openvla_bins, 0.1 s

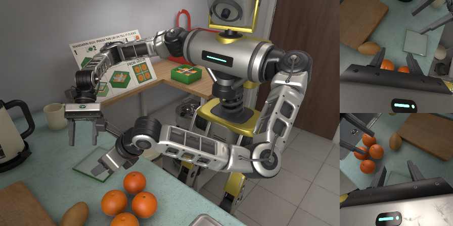R -270 90 782, 3 97 -25, -100 2 -5, 58. L -184 142 698, -63 46 63, 43 -47 77, 58. Base. Camera 632, 0 -86 -51

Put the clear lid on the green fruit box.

128 128 128 128 128 128 135 128 128 128 128 128 128 134 128 128 124
